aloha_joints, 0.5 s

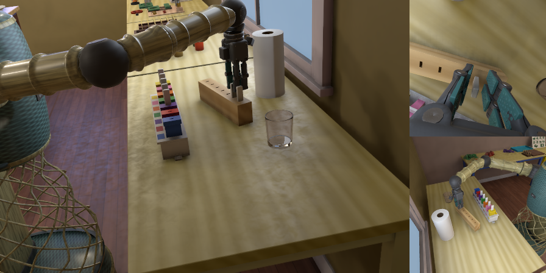R joints 100 25 85 76 100 91 -154, 878 -55 119, -1 1 -100, 42 -91 -1, 29. Torso joints 554. Camera 802 -1383 604, -3 89 -45, 99 -2 -11
[1.748, 0.435, 1.480, 1.332, 1.740, 1.590, -2.682, 0.26, 0.554]

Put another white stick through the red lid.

[1.747, 0.433, 1.479, 1.330, 1.739, 1.590, -2.682, 0.06, 0.554]
